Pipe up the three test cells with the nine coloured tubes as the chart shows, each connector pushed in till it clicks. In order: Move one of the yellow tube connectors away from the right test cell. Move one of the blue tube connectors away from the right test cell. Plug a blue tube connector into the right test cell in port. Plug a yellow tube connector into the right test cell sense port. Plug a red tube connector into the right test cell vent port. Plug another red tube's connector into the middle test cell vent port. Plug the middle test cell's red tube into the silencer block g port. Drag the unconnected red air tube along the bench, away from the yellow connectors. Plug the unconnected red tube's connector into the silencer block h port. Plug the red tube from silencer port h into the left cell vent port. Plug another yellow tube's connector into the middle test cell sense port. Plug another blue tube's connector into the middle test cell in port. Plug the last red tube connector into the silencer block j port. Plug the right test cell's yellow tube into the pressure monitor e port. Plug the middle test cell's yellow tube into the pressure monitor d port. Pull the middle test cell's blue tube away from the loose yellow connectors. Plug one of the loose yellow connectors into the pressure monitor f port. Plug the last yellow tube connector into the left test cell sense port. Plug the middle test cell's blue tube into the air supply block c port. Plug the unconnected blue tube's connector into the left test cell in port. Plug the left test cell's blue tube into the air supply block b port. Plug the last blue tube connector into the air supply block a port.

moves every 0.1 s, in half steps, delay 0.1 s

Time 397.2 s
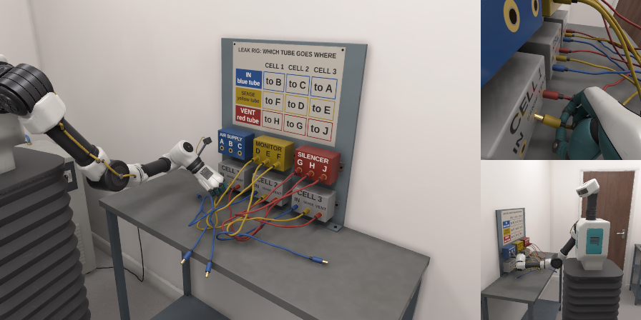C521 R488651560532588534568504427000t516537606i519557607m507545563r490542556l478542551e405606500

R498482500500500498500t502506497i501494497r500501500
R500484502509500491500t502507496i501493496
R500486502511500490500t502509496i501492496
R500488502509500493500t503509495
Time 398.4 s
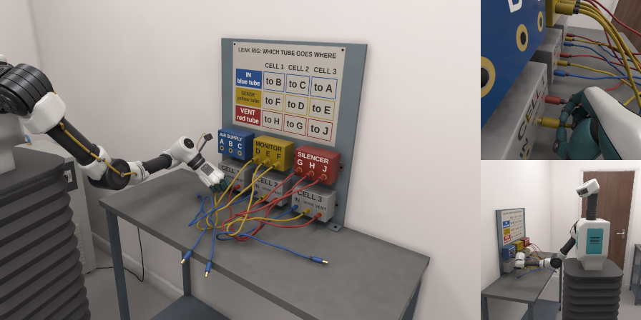C521 R489648561535586537568504427000t515538606i519557608m507545563r490543556l478542551e405606500

R506488517
R505488520
R505490522
R505490522
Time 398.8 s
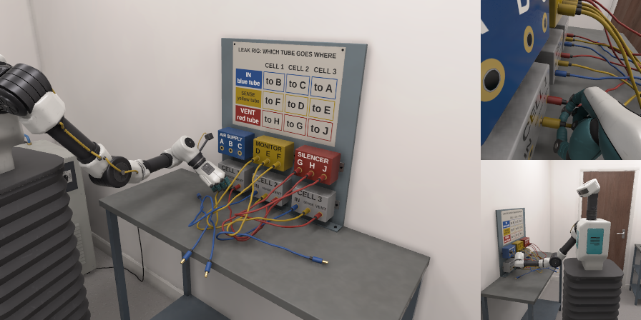C521 R490648562535586537568504426000t515538606i519557608m507545563r490543556l478542551e405605501

R506492517
hold
hold
hold
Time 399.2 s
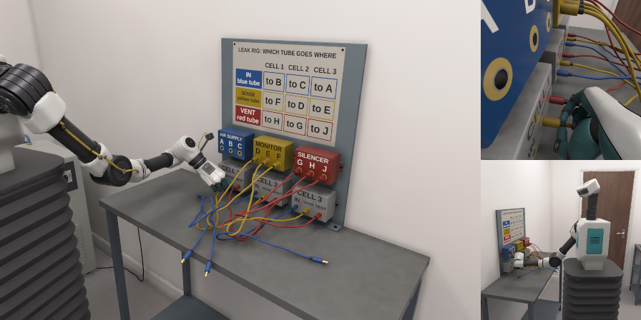C521 R490648563535586537568504426000t515538606i519558608m507545563r490543556l478542551e405604502

Rt503504497i500494496m500500502r500499501l500499501
R504492516t503497501i500502499m499499506r500498506l501498505
Rt503491502i499507500m500497509
Rt503490503i499507501m500499509l501499506
Rt501491502i499505500m500500506r499499503l500499504
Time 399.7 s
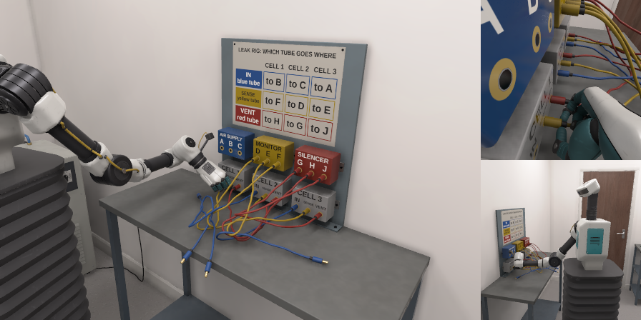C521 R491647564536585538568504427005t517533607i518564608m506543570r490541562l479540556e406604503

Rt500497499r499499504
Rr499500505l500500502
Ri500499500r500500505
Ri500498500m500501501r500500504
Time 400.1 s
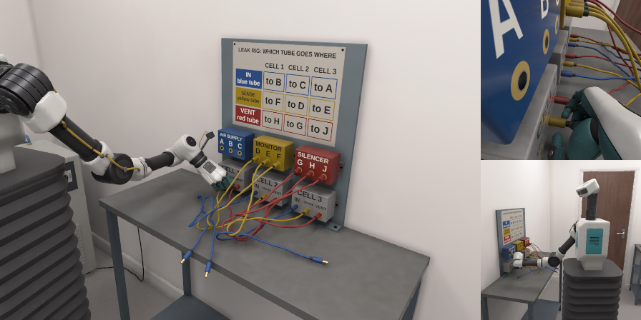C521 R491647565535585538568504427012t518528607i517567608m506543574r489540566l478539560e406604503

hold
hold
R493472493500496500500i500498499
R486452488498490500500t500501500r501500500
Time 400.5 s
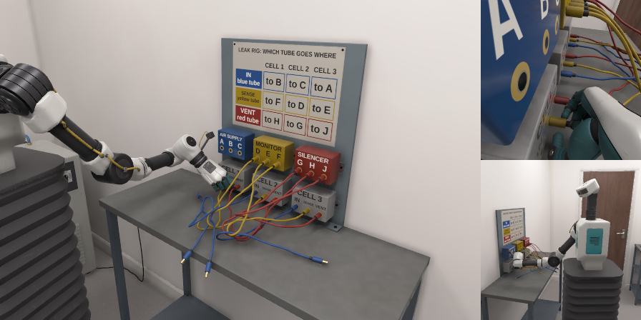C521 R491647565535586538568504427012t518528606i517567608m506544575r490540569l478539560e406604502

R480452489498480498500r501500499
R477472491496470499500m500500499r500500498
R475482493496464499500r500500497
R473486492496462501500
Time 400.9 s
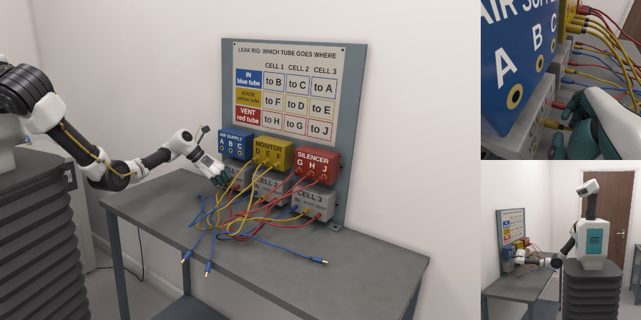C521 R487640563529586541579503439010t518529606i518565607m506544574r490540568l479539560e404609494

R468488490496464501500r500500499
R468490488496464501500
R466492489496462499500
R468496488496464499500
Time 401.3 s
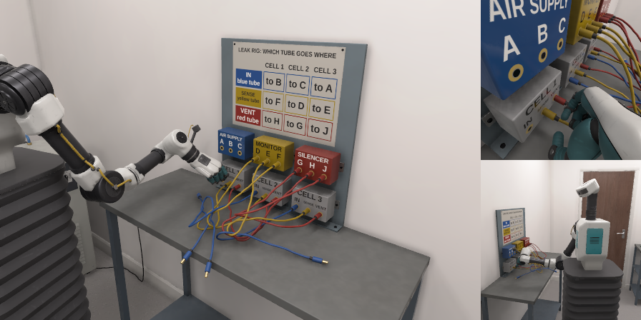C521 R481638561518588545592501461010t518529606i518565607m506544574r490540566l479539560e402613484

R468500486496464499500
R468502486496464501500
R468506486496462501500
R471510484496464501500
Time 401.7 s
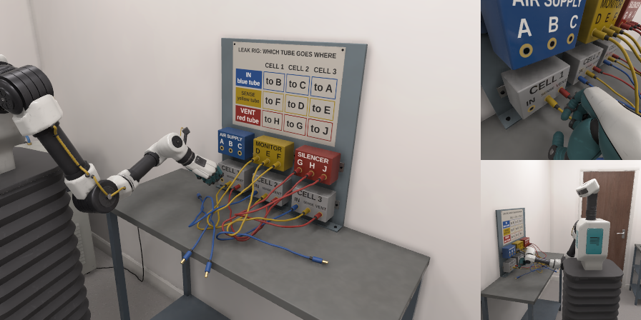C521 R474639559506589545599500486010t518529606i518565607m506544574r490540566l479539560e402616474

R473516483496464499500
R473518483494464499500
R478520487494464501500
R483520490496468501500
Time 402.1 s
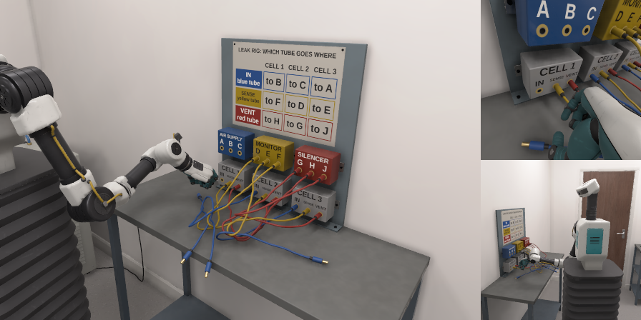C521 R468643555496591542599499512010t518529606i518565607m506544574r490540566l479539560e403616465

R489526493498476500500
R491528495498484500500
R496520499
hold
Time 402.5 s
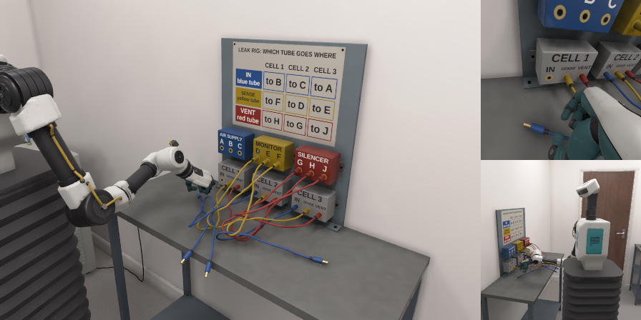C521 R466648554489591539596500528010t518529606i518565607m506544574r490540566l479539560e404616461

hold
hold
hold
R486512514498498498500
R476528528494494497500
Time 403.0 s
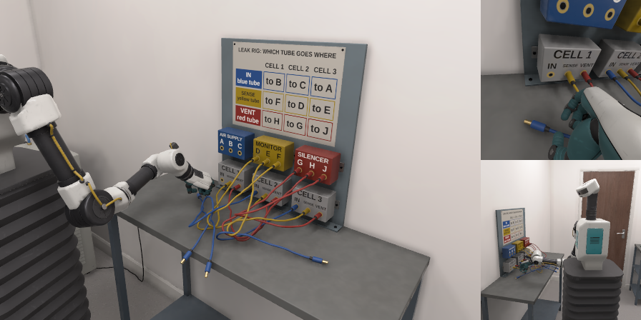C521 R466649554489592539596500528010t518529606i518565607m506544574r490540566l479539560e403616462

R486536532
R508536525496496499500
R514536512
R506530501498500500500
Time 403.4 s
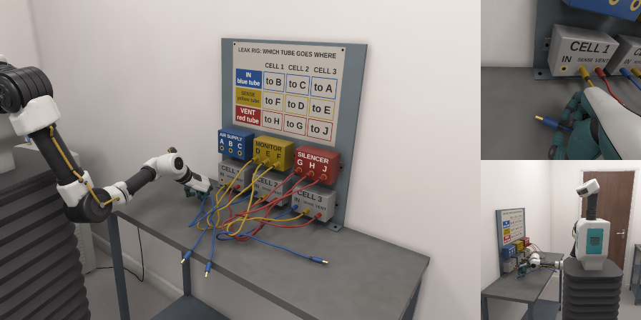C521 R465657560488593535595500531010t518529606i518565607m506544574r490540566l479539560e401617469

R500516498
hold
R496500501
Rt499499500
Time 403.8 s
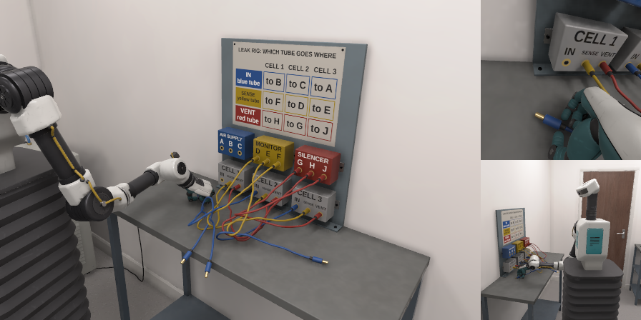C521 R466660559488593534595500531010t518529606i518565607m506544574r490540566l479539560e400617470

hold
Rt499499501i500500501
Ri500501501
Rt499501501i500499501
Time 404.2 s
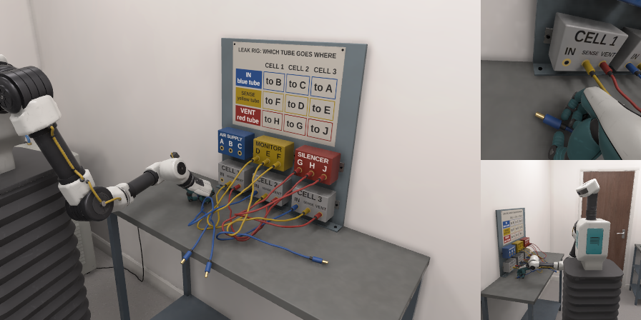C521 R466660559489593535595500531010t518529606i518565607m506544574r490540566l479539560e400617470

Rt500504500i501495500
hold
Rt500504500i500495500
Ri500495500
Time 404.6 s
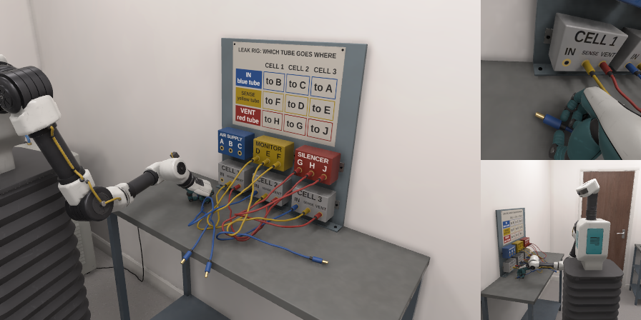C521 R466660559489593535595500531005t518532606i519560608m506544574r490540566l479539560e400617470

Ri500495500
Rt500499500i500499500
Rt500504498i501496498m500500499r500500498l500500498
Rt501508496i502492496m500500497r500500497
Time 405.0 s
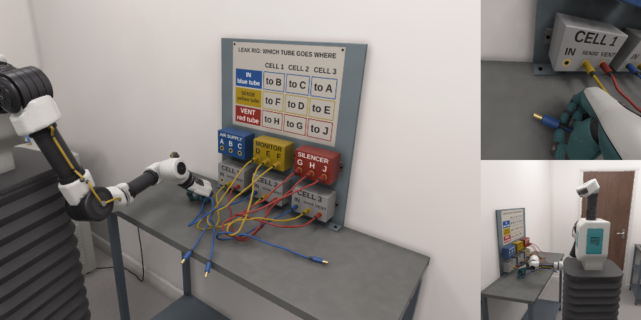C521 R466660560489593535595500531002t518533606i518557608m506544574r490540566l479539560e400617470

Rt501509496i502491496l501500497
Ri501493497m500500497r500500497
Rt501509496i501492496m500500497r500500497l501501497
Rt500508497i500493497m500500497r500500497
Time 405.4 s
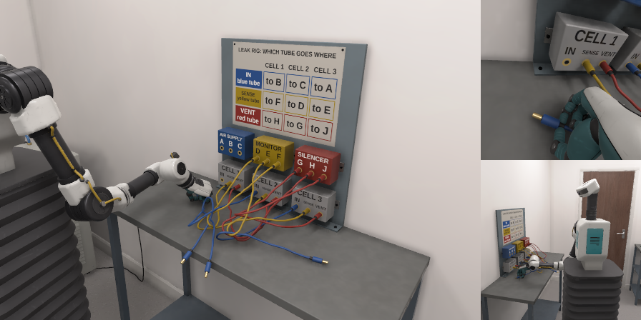C521 R466661559488593534595500531000t518535605i520555607m506544570r490540563l479539557e400617470

Rt500509496i501492496m500500497r500500497l500500498
Ri501491496m500500497r500500497l500500498
Rm500500497l500500498
R496490501500502500500m500500497r500501498l500501498
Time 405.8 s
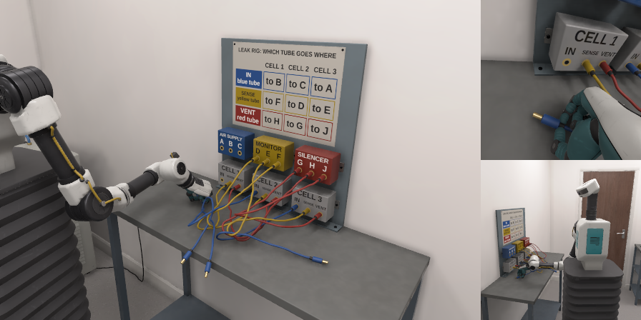C521 R466661559489593535595500531000t518536606i519555607m507544566r490540559l479540554e400617470

R488460500502506500500
R480430501506514497500t501508496i502493496m500501498r500501498l500501498
R476412501508524497500t500506497i501495497m500501498r499501499
R475410497510532499500t501507497i501494497l500501499
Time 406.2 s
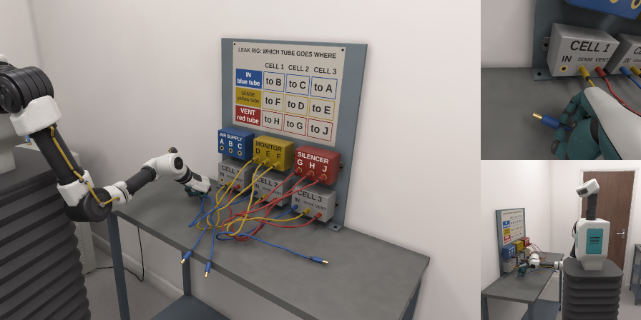C521 R463652560492592537597499524000t518536606i520555608m507545564r491541557l478541552e397618469

R485412494512536498500i501493496r499502499
R499418490512536498500t501509496i501492496
R514418484514536498500t501510495i501491495
R526418480512536498500
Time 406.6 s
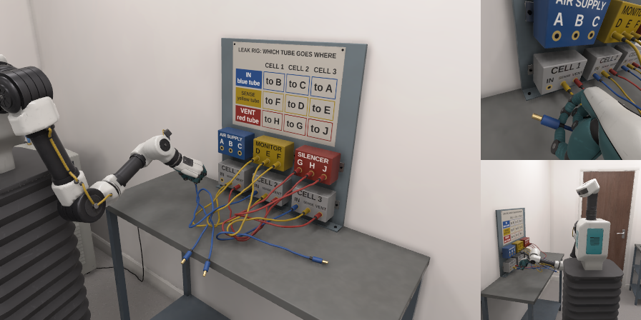C521 R462635558503589546600497499000t518536606i519555608m507545562r490543556l478542551e394618472

R535420475512538496500
R541428474512538496500
R547440473512536496500t501508496
R553454472512536498500
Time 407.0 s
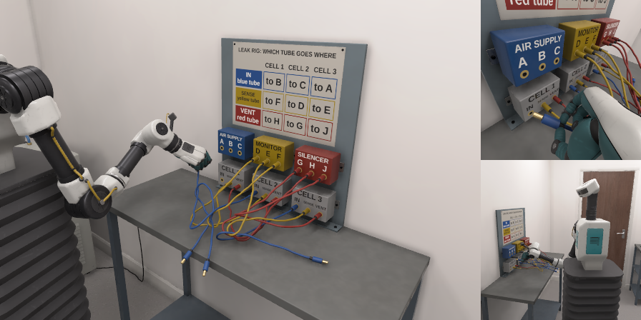C521 R470620553518584551596496473000t517536606i519555608m507545562r490543556l478542551e401616474

R559474474512536498500t501506497i501494497
R563490475510536499500t501504498i501496498
R564504479510536497500m500500501
R561512488508532497500
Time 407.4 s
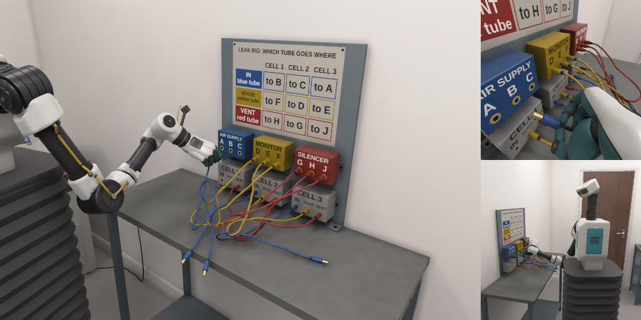C521 R484615548531580551586499450000t518535606i519555608m507545562r490543556l478542551e409613475

R547518504506522499500
R530516514504514499500i501495498r500500501
R514508512
hold
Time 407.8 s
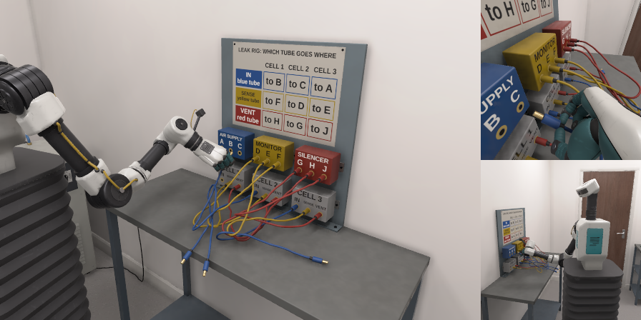C521 R493619549539578549578500437000t518535606i519555608m507545563r490543556l478542551e411611480

R498496498
hold
hold
hold
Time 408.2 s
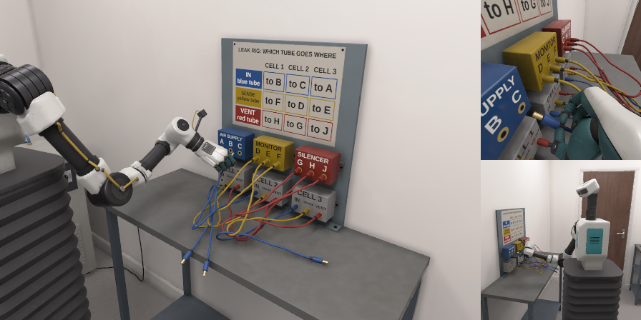C521 R493619549539578549578500437000t518535606i519554608m507545563r490543557l478542551e411611479

hold
hold
hold
hold
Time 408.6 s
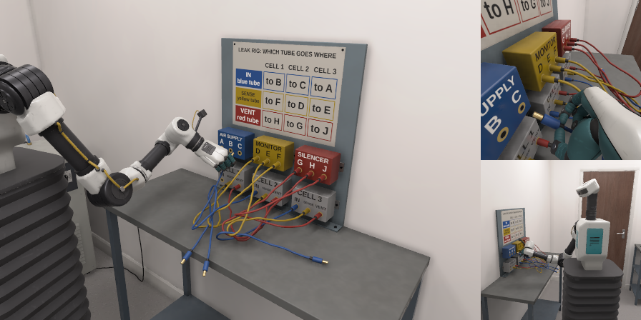C521 R493619549539578549578500437000t518535606i519554608m507545563r490543557l478542551e411611479

hold
hold
hold
R505498509500504502500
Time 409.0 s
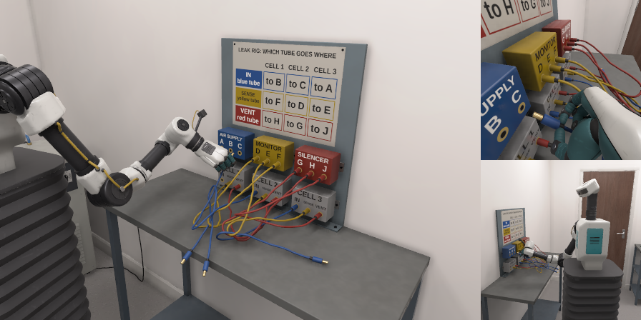C521 R493619549539578549578500437000t518535606i519554608m507545563r490543557l478542551e411611479

R514500516501508506500
R517500518499510506500
R514500514499508506500
R508498511
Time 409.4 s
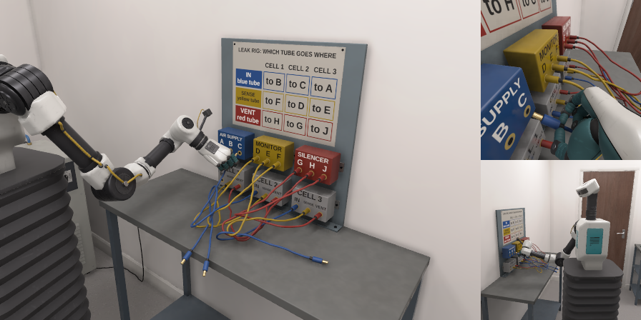C521 R497620552539579547574503433000t518535606i519554608m507545563r490543557l478542551e413608486

R505496507
R503496506
R503494506498502500500
R499490504491502507500
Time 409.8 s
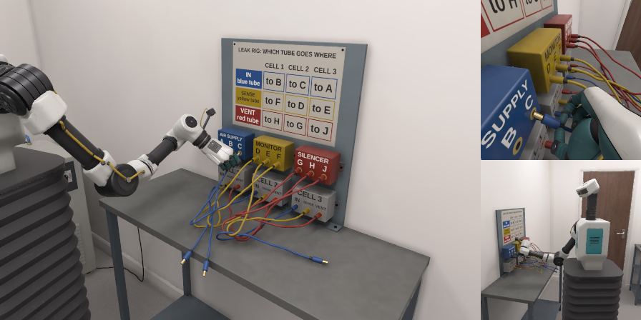C521 R498620553539580546574503432000t518535606i519554608m507545563r490543557l478542551e413607488

R496484503486500512500
R496480501482498515500
R496480501482500515500t500506498i500494497r500500499
R498480500482500515500t501507497i501493496
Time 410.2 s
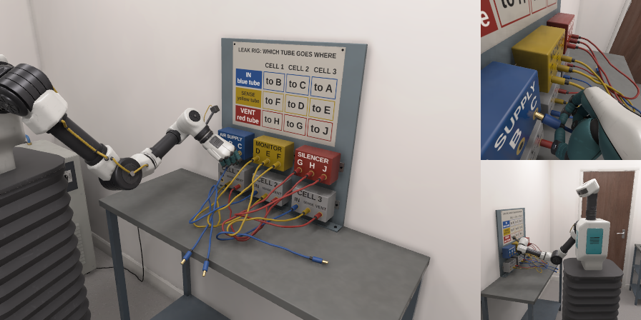C521 R498618553531588536573503432000t517535606i519555609m507545563r490543557l478542551e416603494

R498482500482500515500t501508496i501492495
R498482502487500510500t502509496
R498482502493500505500t502510495i502491494m500500499
R501482504494500503500i502490494
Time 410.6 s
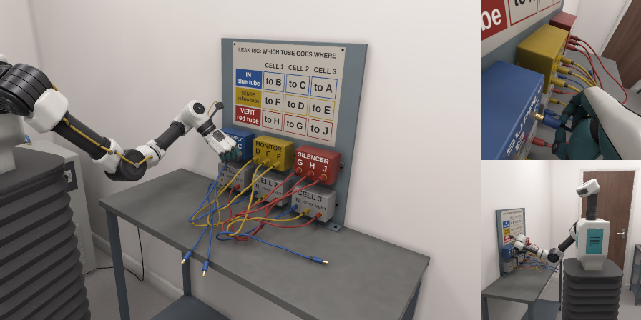C521 R497616552524593528573502432000t517536606i519555608m507545563r490543556l478542551e417599499

R501484504
R501488504
R500490502
hold
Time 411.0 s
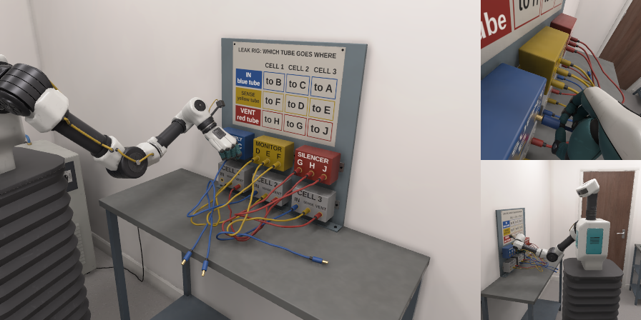C521 R497615553523594526573501431000t517536606i519555608m507545562r490543556l478542551e418598501

hold
hold
R503492508
R506490513
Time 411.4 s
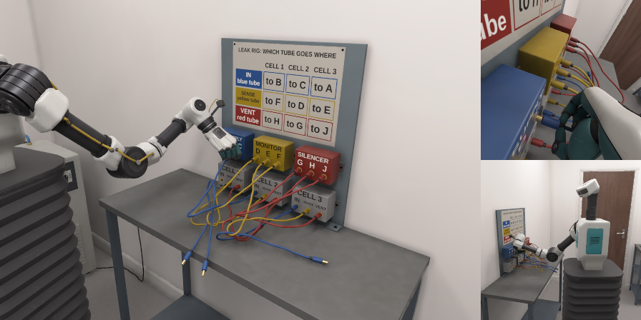C521 R497615553523594526573501431000t517536606i519555608m507545562r490543556l478542551e418598501

R508490515
R506490515
R506490515
R506492517
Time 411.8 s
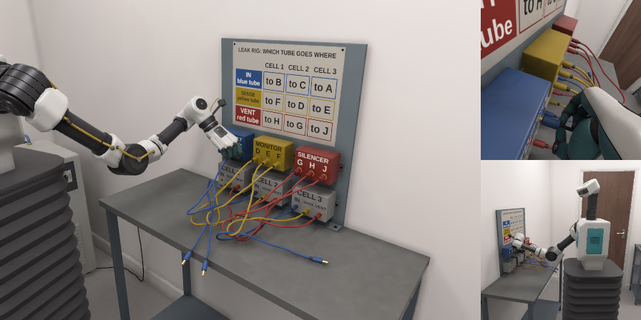C521 R498614554523594526572501431000t516536606i519555608m507545562r490543556l478542551e418596503

R507492519
R505494522
R507494521
R506494517500498500500
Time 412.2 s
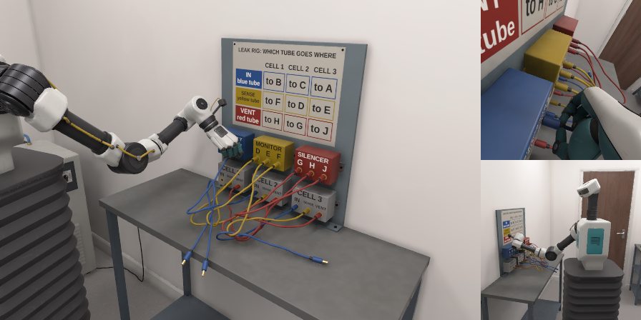C521 R499614555523594526572501431000t516536606i519555608m507545562r490542556l478542551e418595504

hold
hold
R501494508r500501500
R498496502t502505497i501494496m500499503r500500502l500499501
R498496502t502498500i500503498m500498507r500499504l501499503
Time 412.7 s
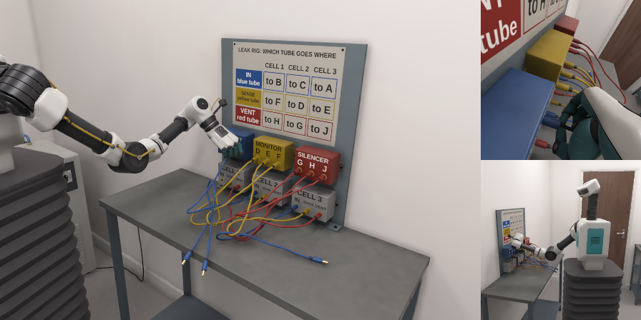C521 R499614555523594526573501431000t516536606i519555608m507545562r490543556l478542551e418596503

Rt501493501i499509500m500500508r500498508l501497506
Rt501492502i499509500m500500509l501498507
Rt501493502i499508500
Rt500497500i499503500r500500502
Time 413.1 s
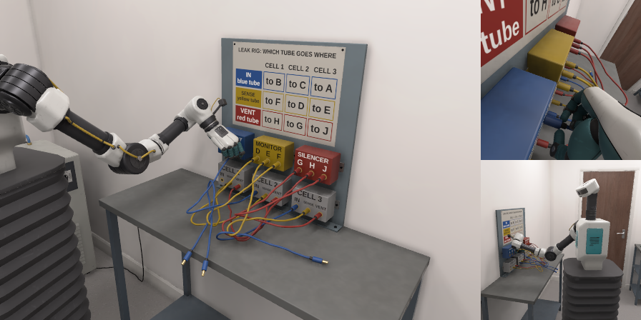C521 R499614556523594526573501432009t517530607i518564608m507544572r490541564l479539558e418596503

Rt500500499l500500501
Ri500499500r500499501
hold
R498492498
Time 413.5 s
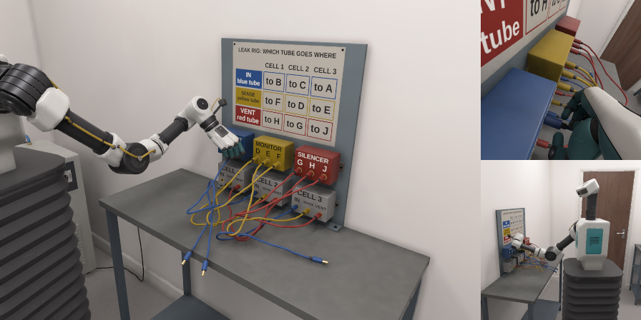C521 R499614555523594526573501432011t517529607i517566608m507544574r490540566l479539559e419596503

R495474495500494500500
R491454491500488502500
R488456486501478506500
R486472484499468508500
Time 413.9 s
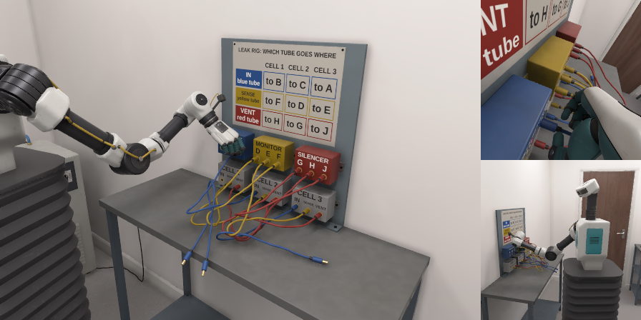C521 R498608554519594528578503438011t517529607i517566608m507544574r490540566l479539559e420596501

R487484482497462510500
R487486482497462510500
R488486484497462508500
R488488484497460508500
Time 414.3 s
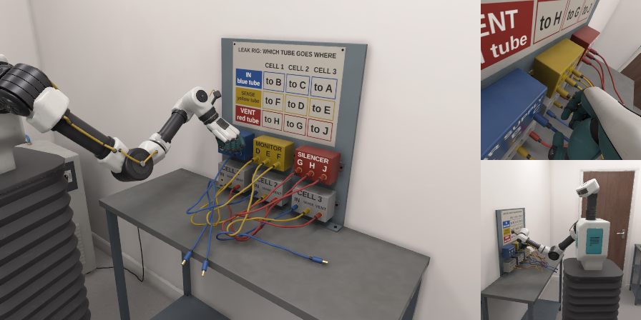C521 R495606551505595529592508461011t517529607i517566608m507544574r490540566l479539559e425597492

R490488483497460508500
R492488483497462506500
R492488483497462506500
R490488483497460506500
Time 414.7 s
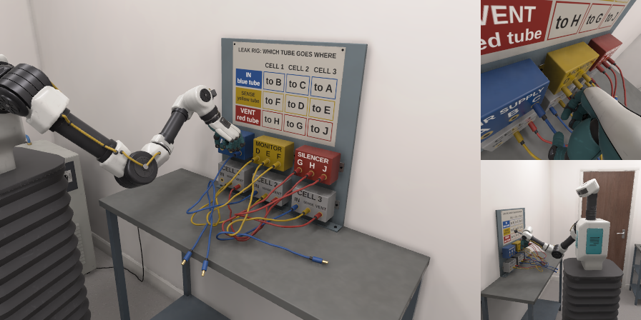C521 R493605547492596526598512487011t517529607i517566608m507544574r490540566l479539559e431596481

R490488483497460506500
R492490483497460506500
R491490481497462508500
R489490481497462508500
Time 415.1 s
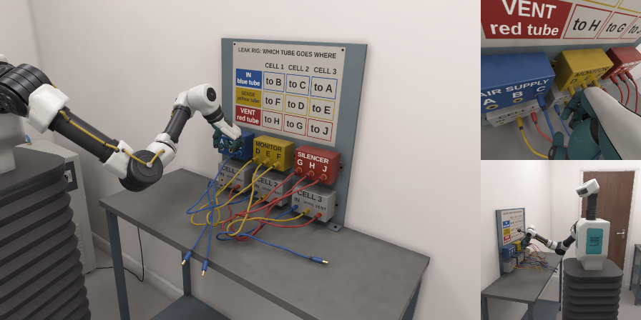C521 R491603543479596519597518518011t517529607i517566608m507544574r490540566l479539559e438591470

R489490479497462508500
R489490477497462508500
R487490476497462508500
R487490476497460508500
